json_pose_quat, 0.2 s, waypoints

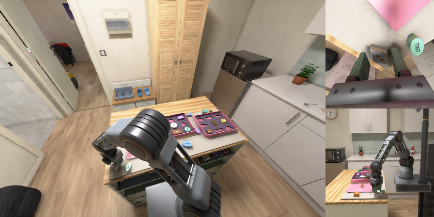R 345 342 948, -1 -1 -100, -57 -82 1, 48. Base. Camera 22 147 1581, 73 -18 -66, -24 -97 0
{"arm": {"position": [0.345, 0.342, 0.948], "rotation": [0.006, 0.955, -0.296, -0.003], "gripper": 0.048}, "base": [0.000, 0.000, 0.000]}

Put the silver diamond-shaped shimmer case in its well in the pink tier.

{"arm": {"position": [0.345, 0.343, 0.929], "rotation": [0.000, 0.953, -0.303, -0.001]}}
